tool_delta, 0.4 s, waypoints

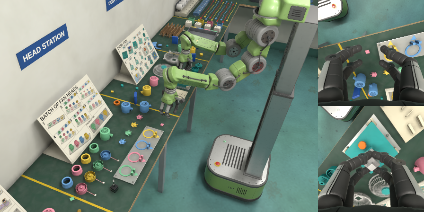R 205 1101 1709, 0 100 0, -91 0 -42, 0, tips 19 -2 146, 18 8 146, -18 9 145, -18 -7 145. L 85 1053 1209, 0 100 0, -61 0 -79, 38, tips 18 27 146, 18 -27 147, -18 -27 146, -18 27 146. Base. Camera 1197, 2 64 77, 100 -3 0

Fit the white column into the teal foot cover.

R501500519t499517490i501473485m501475486r501524486 L500500500500500500501t500500500i500500499m500499500r500500500 B500500500
